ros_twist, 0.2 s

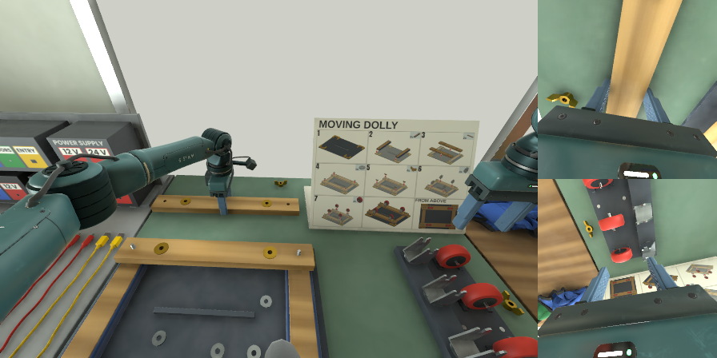R 421 -379 166, 0 0 -100, 1 100 0, 67. L 614 161 11, 0 0 -100, -100 -1 0, 56. Base. Camera 116 4 479, 80 4 -60, 5 -100 0

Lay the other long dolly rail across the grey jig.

right_twist: {linear: {x: 0.000, y: 0.000, z: 0.000}, angular: {x: 0.00, y: 0.00, z: 0.00}}
right_gripper: {position: 0.067}
left_twist: {linear: {x: 0.001, y: 0.001, z: 0.034}, angular: {x: 0.00, y: 0.00, z: 0.00}}
left_gripper: {position: 0.046}
cmd_vel: {linear: {x: 0.000, y: 0.000}, angular: {z: 0.00}}
